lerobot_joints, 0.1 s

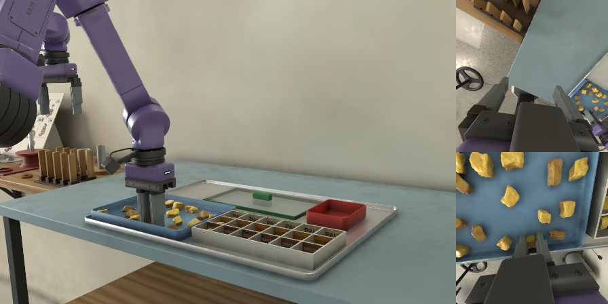R joints 154 -2 -22 135 37 -28 -24, 344 -352 23, 0 0 -100, -27 -96 0, 20. L joints 136 -9 28 56 16 -97 57, 586 38 230, 0 0 -100, 0 -100 0, 94. Torso joints 683. Base. Camera -494 -815 327, 93 33 -17, 33 -94 -3
{"right_j1.pos": 153.6, "right_j2.pos": -2.4, "right_j3.pos": -22.3, "right_j4.pos": 134.7, "right_j5.pos": 36.6, "right_j6.pos": -28.1, "right_j7.pos": -23.9, "right_grip.pos": 21, "left_j1.pos": 135.9, "left_j2.pos": -8.6, "left_j3.pos": 27.6, "left_j4.pos": 56.4, "left_j5.pos": 16.0, "left_j6.pos": -96.6, "left_j7.pos": 57.4, "left_grip.pos": 100, "t1.pos": 683.4, "forward.pos": 0.0, "left.pos": 0.0, "turn_left.pos": 0.0}

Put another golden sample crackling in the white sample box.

{"right_j1.pos": 156.9, "right_j2.pos": -4.6, "right_j3.pos": -23.4, "right_j4.pos": 135.2, "right_j5.pos": 36.5, "right_j6.pos": -32.4, "right_j7.pos": -21.8, "right_grip.pos": 20, "left_j1.pos": 136.0, "left_j2.pos": -8.5, "left_j3.pos": 27.6, "left_j4.pos": 56.7, "left_j5.pos": 15.9, "left_j6.pos": -96.5, "left_j7.pos": 57.3, "left_grip.pos": 100, "t1.pos": 683.5, "forward.pos": 0.0, "left.pos": 0.0, "turn_left.pos": 0.0}
